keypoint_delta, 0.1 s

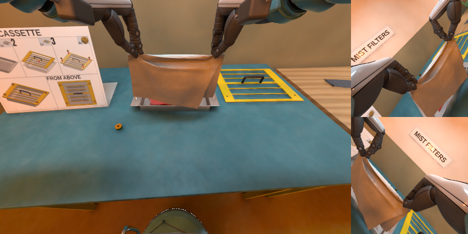R 98 114 310, -10 93 36, -25 -38 89, 0, tips 14 38 125, 18 47 124, 4 48 126. L -98 115 311, 14 93 34, -35 37 -86, 0, tips 15 -39 125, 25 -48 125, 4 -49 125. Base. Head 0 50. Camera 379, 0 77 64, 100 0 0

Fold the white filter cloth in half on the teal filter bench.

R501499497500499501500499501t503520493i502489495m501494497 L500499497500499501500499501t501479491i495512494m500505497 B454495500 E499500
